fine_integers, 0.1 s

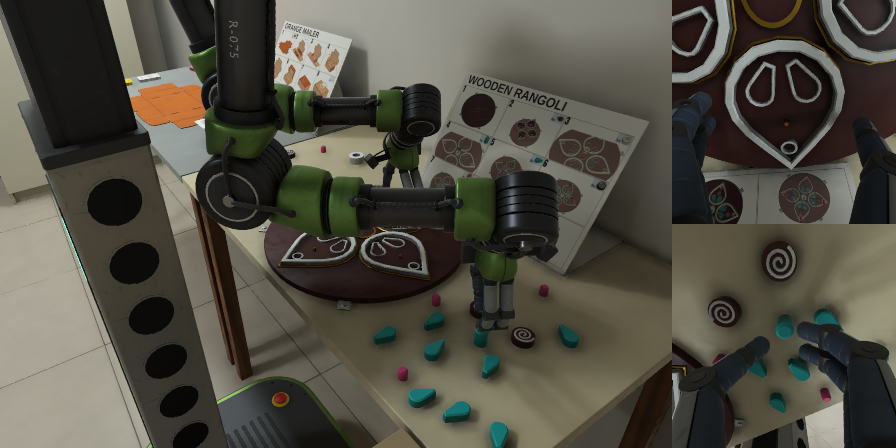R 310 -358 65, 0 0 -100, -51 -86 0, 25, tips 0 -22 145, 12 20 146, -12 21 147. L 443 -3 55, 1 0 -100, 21 98 0, 126, tips 0 74 145, 12 -72 146, -12 -73 147. Base. Camera -180 -726 598, 45 72 -53, 83 -56 -5
30990,-35843,6495,-30290,8285,-19,2538,0,-2195,14529,1151,2011,14634,-1151,2095,14660,44327,-256,5530,3228,31115,-37,12610,0,7418,14544,1152,-7250,14637,-1152,-7253,14687,0,0,0

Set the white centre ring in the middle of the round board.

30997,-35854,6490,-30299,8288,-19,2535,0,-2234,14511,1152,1928,14636,-1152,2079,14732,44715,848,6569,1593,31206,-81,12005,0,6618,14544,1152,-6350,14637,-1151,-6503,14687,19,17,1
